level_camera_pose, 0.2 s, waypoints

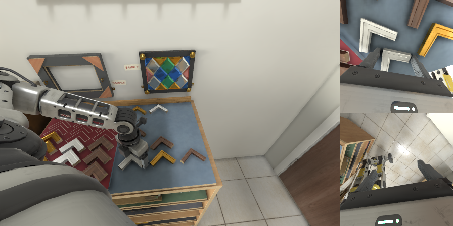R 440 185 -107, 0 100 0, 82 0 -57, 110. L -130 514 294, 0 100 0, 81 0 -59, 85. Base. Head 35 43. Camera 545, 0 68 73, 100 0 0
R610546223500600500582500443110 L467628323500600500581500441085 B500500500 E500500

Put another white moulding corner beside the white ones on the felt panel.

L467629323500600500581500441085
